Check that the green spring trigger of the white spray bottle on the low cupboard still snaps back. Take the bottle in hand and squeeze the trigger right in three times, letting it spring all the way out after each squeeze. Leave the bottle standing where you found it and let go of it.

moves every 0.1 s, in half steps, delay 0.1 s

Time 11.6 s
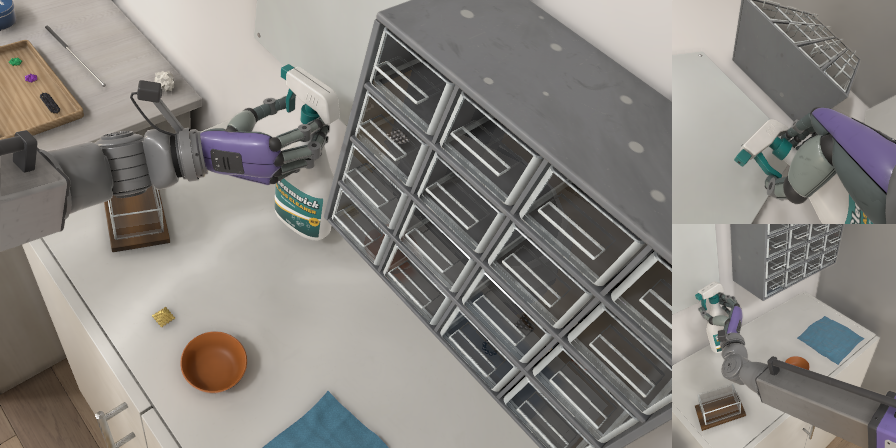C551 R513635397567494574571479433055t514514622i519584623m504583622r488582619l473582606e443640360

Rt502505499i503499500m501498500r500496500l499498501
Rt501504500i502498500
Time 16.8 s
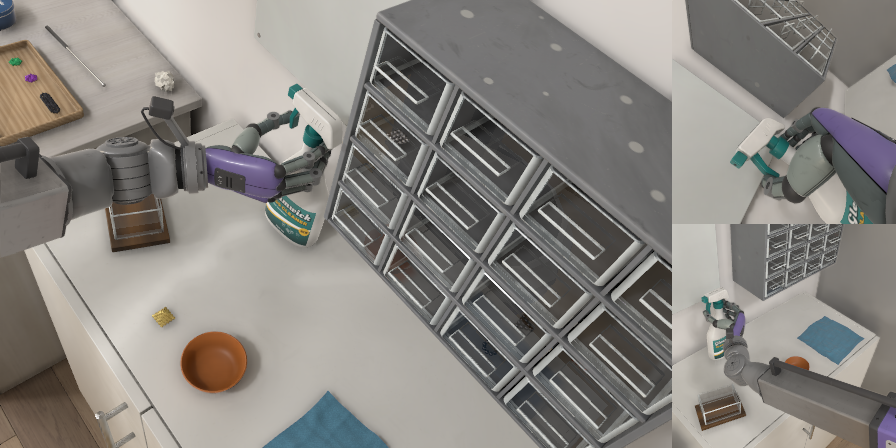C551 R514643394568494573573500432055t518512622i521582623m504581623r488581620l475581606e444641359

R493512496t499499500i500502500m500502500r500502500l498501500
R492508491i500502500r500502500l499501500
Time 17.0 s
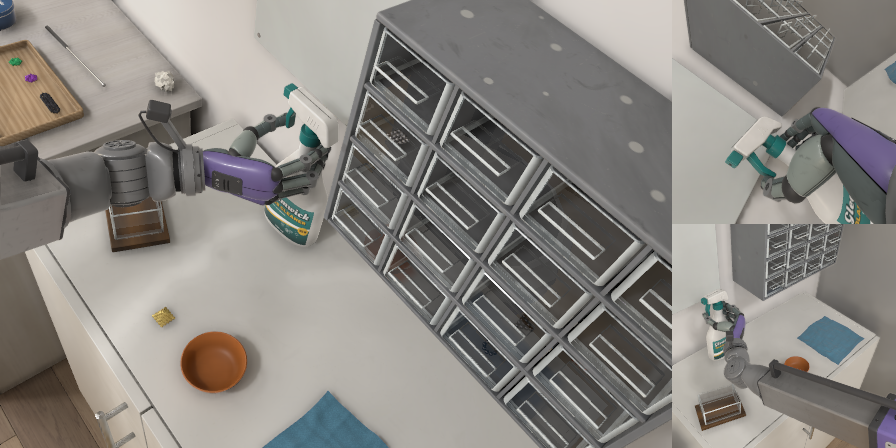C551 R514644394568494573573499432057t518511623i521583623m504581623r488582620l475582606e443642359

R486502485t499496499i500505500m500505500r500506500l498504499
R477500475t498493499i500507500m500508500r500508500l498507498
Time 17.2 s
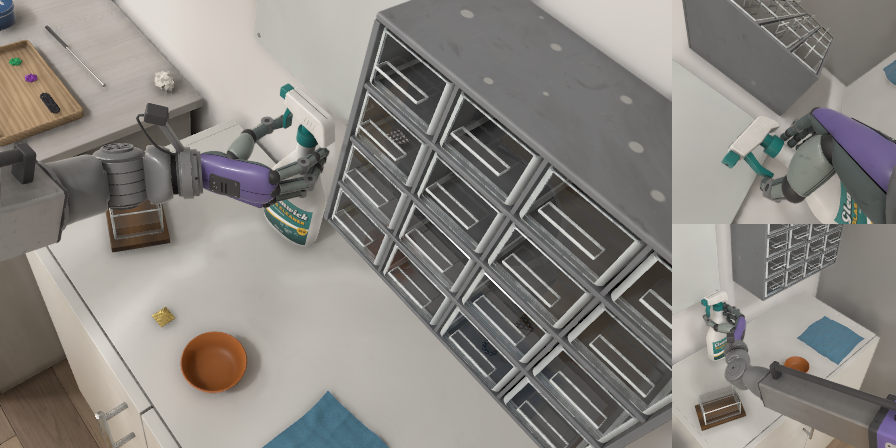C551 R513645394568494573573500432059t518510623i521585623m504583623r488583620l475583606e442643359

R463498460t497489499i500509499m500511500r500511500l498511496
R452498448t498490499i500507499m500509500r500509500l499508497
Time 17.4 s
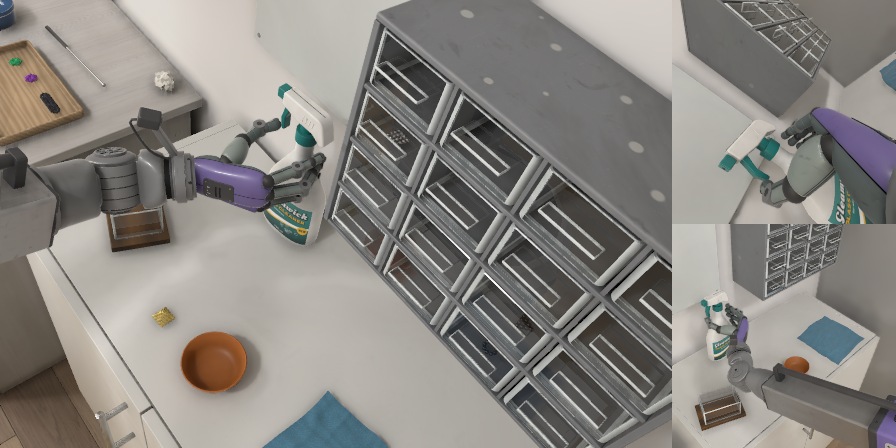C551 R510645390568494573573500432072t516503622i521591622m504590623r488590620l473589604e439643355

R450494447t499496500l499506498
R455494451
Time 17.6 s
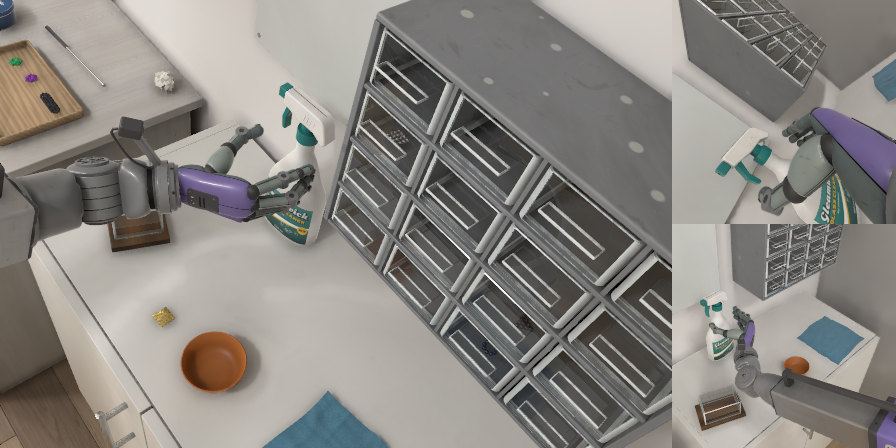C551 R506645386568494573573500432081t515498621i521594622m504594623r488595620l473593603e436643352

R465494465t500502501
R479494476
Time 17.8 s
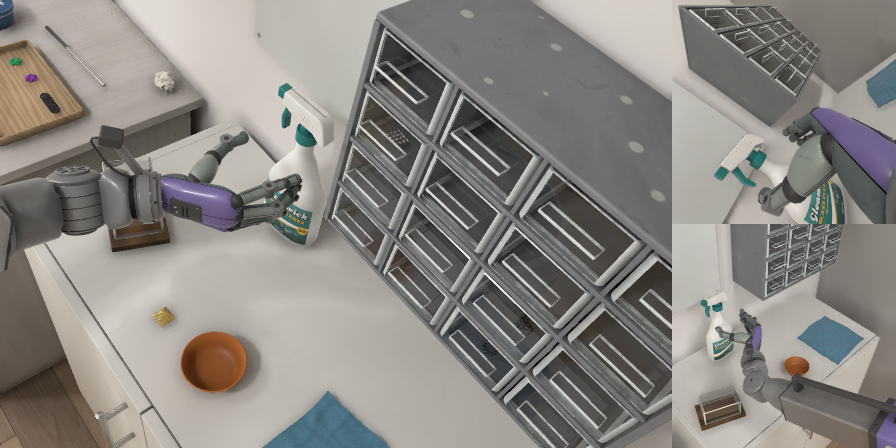C551 R502644382568494573573500432081t515499622i521595622m504595623r488596620l472595602e432642348

R489496488t500501500
hold
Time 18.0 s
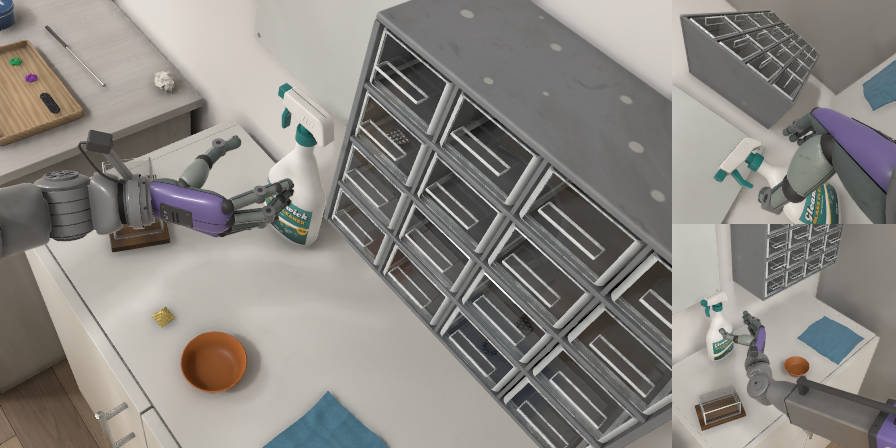C551 R500644380568494573573500432080t515500622i521595622m504595623r488596620l472595602e430642345

R499498497
hold
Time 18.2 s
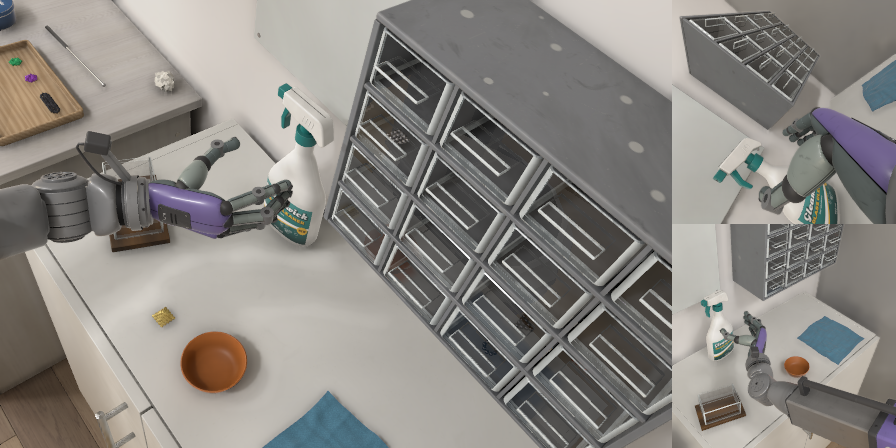C551 R500644379568494573573500432080t515500622i521595622m504595623r488596620l472595602e429642345

hold
hold
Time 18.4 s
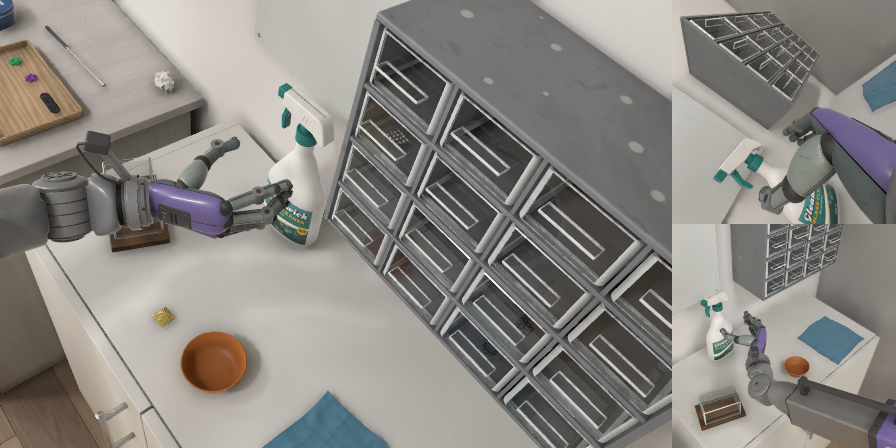C551 R500644380568494573573500432080t515500622i521595622m504595623r488596620l472595602e429642345

hold
hold
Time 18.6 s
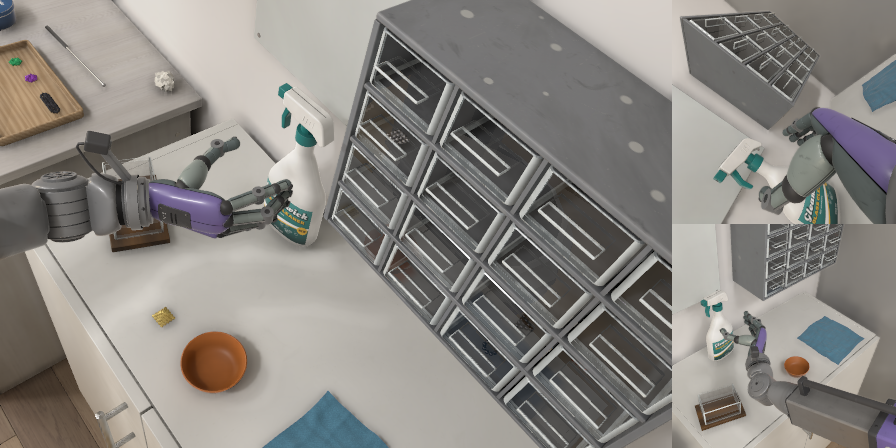C551 R500644380568494573573500432080t515500622i521595622m504595623r488596620l472595602e429641345

hold
hold
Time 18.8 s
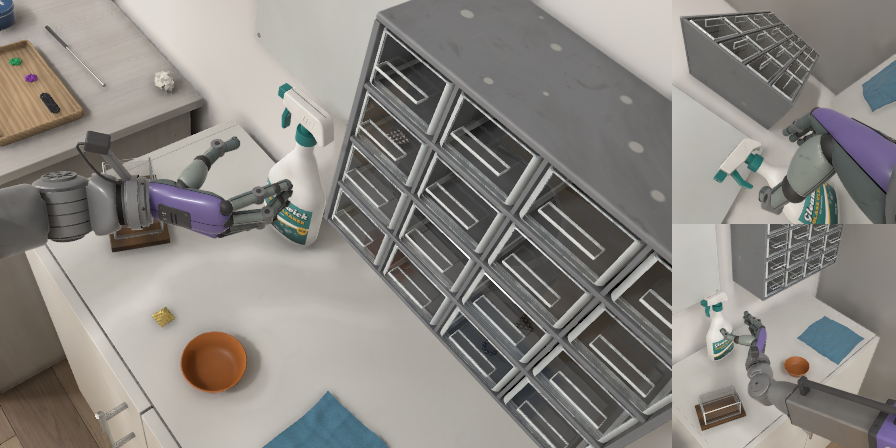C551 R500644380568494573573500432080t515500622i521595622m504595623r488596620l472595602e429641345

done
